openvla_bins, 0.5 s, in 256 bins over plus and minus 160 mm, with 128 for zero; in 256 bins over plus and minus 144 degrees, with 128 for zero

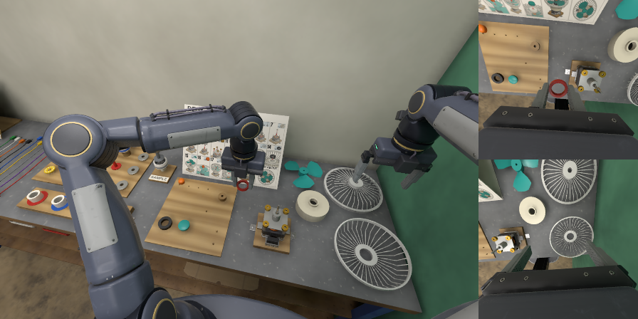R 371 54 549, 0 70 71, 98 14 -14, 110. L 11 71 624, 0 70 71, 98 15 -14, 37. Base. Camera 712, 0 -70 -71

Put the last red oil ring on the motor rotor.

128 128 128 128 128 128 255 203 162 117 128 128 128 62 128 128 128
